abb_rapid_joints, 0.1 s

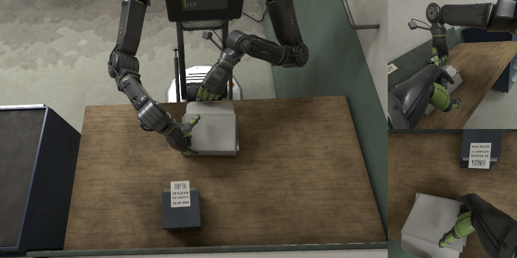R joints 62 15 -39 69 65 -98 64, 550 -45 940, -50 59 -63, 74 -9 -67, 76, tips 15 -11 123, 18 117 119, 6 44 74, -10 40 66, -21 39 59. L joints 37 25 -50 132 26 -79 49, 400 -23 940, 12 -36 -93, -87 42 -28, 28, tips 15 -14 124, 16 -71 125, 7 -43 74, -10 -40 66, -22 -39 60. Torso joints 394. Base. Camera 888 -31 1774, -39 -3 -92, 2 100 -4
T_ROB_R: MoveAbsJ [62.0,15.2,-38.5,69.0,64.8,-98.3,64.0], vmax, fine, tool0;
T_ROB_R: g_MoveTo 76.4;
T_ROB_R: Set_thumb [14.6,-11.0,123.3];
T_ROB_R: Set_index [17.9,117.0,118.9];
T_ROB_R: Set_middle [6.0,43.7,74.3];
T_ROB_R: Set_ring [-9.7,39.9,66.1];
T_ROB_R: Set_little [-21.4,39.5,59.1];
T_ROB_L: MoveAbsJ [37.4,25.0,-49.9,132.2,26.0,-79.0,49.0], vmax, fine, tool0;
T_ROB_L: g_MoveTo 28.0;
T_ROB_L: Set_thumb [15.0,-14.4,124.3];
T_ROB_L: Set_index [16.2,-71.3,125.0];
T_ROB_L: Set_middle [6.6,-43.5,73.8];
T_ROB_L: Set_ring [-9.8,-40.5,66.2];
T_ROB_L: Set_little [-21.6,-38.7,59.7];
Set_torso [394.3];
Set_base [0.0,0.0,0.0];

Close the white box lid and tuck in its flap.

T_ROB_R: MoveAbsJ [61.7,15.1,-38.6,69.5,65.7,-99.6,64.9], vmax, fine, tool0;
T_ROB_R: g_MoveTo 59.9;
T_ROB_R: Set_thumb [14.6,-11.1,123.8];
T_ROB_R: Set_index [12.9,82.0,128.9];
T_ROB_R: Set_middle [5.7,43.7,73.7];
T_ROB_R: Set_ring [-9.8,40.0,65.9];
T_ROB_R: Set_little [-21.2,39.5,58.9];
T_ROB_L: MoveAbsJ [37.8,24.8,-49.7,131.0,25.7,-79.1,49.0], vmax, fine, tool0;
T_ROB_L: g_MoveTo 43.4;
T_ROB_L: Set_thumb [15.0,-14.3,124.3];
T_ROB_L: Set_index [10.2,-102.3,122.0];
T_ROB_L: Set_middle [6.6,-43.5,73.9];
T_ROB_L: Set_ring [-9.9,-39.8,65.5];
T_ROB_L: Set_little [-21.4,-38.6,59.6];
